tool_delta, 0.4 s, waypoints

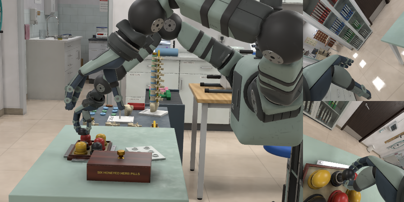R -232 400 1489, 1 100 1, -77 1 64, 31, tips 12 16 105, 20 59 105, 5 59 105, -9 35 47. L -105 173 843, 0 100 0, 100 0 -4, 81, tips 13 10 103, 18 -89 104, 3 -89 105, -11 -90 102. Base. Camera 482, 1 19 98, 100 -3 0

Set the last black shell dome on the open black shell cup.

R500500513500500500485t501507499i499497499m500497499r500500500 L500500500500500500500 B500500500
